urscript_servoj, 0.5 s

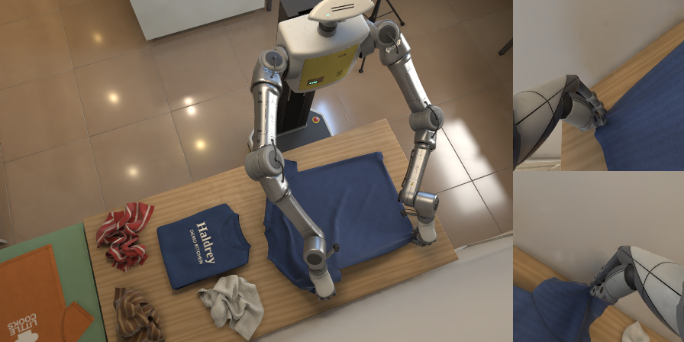R joints 90 45 -119 65 72 -24 66, 885 -295 979, 9 0 -100, 100 -1 9, 0, tips 17 40 135, 24 53 135, 7 54 136, -11 51 132. L joints 55 28 -58 62 34 -54 51, 832 176 844, 0 0 -100, -100 1 0, 0, tips 17 -41 135, 25 -56 136, 6 -55 137, -11 -52 132. Torso joints 771. Base. Camera 845 -553 2459, -31 11 -94, 34 94 0
servoj([1.5734, 0.7777, -2.0715, 1.1356, 1.2626, -0.4144, 1.1440]) # right
rq_move(255) # right
set_thumb([0.017, 0.040, 0.135]) # right
set_index([0.024, 0.053, 0.135]) # right
set_middle([0.007, 0.054, 0.136]) # right
set_ring([-0.011, 0.051, 0.132]) # right
servoj([0.9632, 0.4832, -1.0109, 1.0798, 0.5865, -0.9479, 0.8837]) # left
rq_move(255) # left
set_thumb([0.017, -0.041, 0.135]) # left
set_index([0.025, -0.056, 0.136]) # left
set_middle([0.006, -0.055, 0.137]) # left
set_ring([-0.011, -0.052, 0.132]) # left
set_torso([0.771])
set_base([0.000, 0.000, 0.0000])

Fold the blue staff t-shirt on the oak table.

servoj([1.6606, 0.8937, -2.1082, 1.3780, 1.2230, -0.4881, 1.2226]) # right
set_thumb([0.019, 0.065, 0.126]) # right
set_index([0.021, 0.040, 0.129]) # right
set_middle([0.006, 0.046, 0.132]) # right
set_ring([-0.011, 0.052, 0.131]) # right
servoj([0.9429, 0.5583, -1.0113, 1.2565, 0.5762, -1.0360, 0.9452]) # left
set_thumb([0.020, -0.065, 0.125]) # left
set_index([0.022, -0.043, 0.130]) # left
set_middle([0.006, -0.045, 0.132]) # left
set_base([0.000, 0.000, -0.0004])
